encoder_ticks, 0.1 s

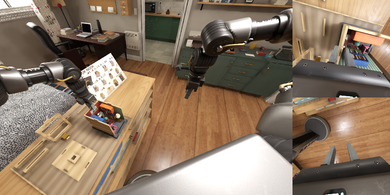R joints 131 52 -129 127 -72 17 -70, 421 -360 321, 0 0 -100, 76 -65 0, 37. L joints 98 16 -117 73 -69 14 -72, 613 191 187, 0 0 -100, -65 -76 0, 20. Torso joints 915. Base. Head -18 48. Camera 125 -25 719, 63 -21 -74, -31 -95 0
3543,2634,583,3492,1233,2238,1251,37,3159,2230,722,2883,1268,2204,1229,20,915,0,0,2048,1840,2595

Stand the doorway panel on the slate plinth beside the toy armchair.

3543,2634,583,3492,1234,2237,1251,37,3175,2235,727,2894,1257,2211,1232,20,915,0,0,2048,1841,2594
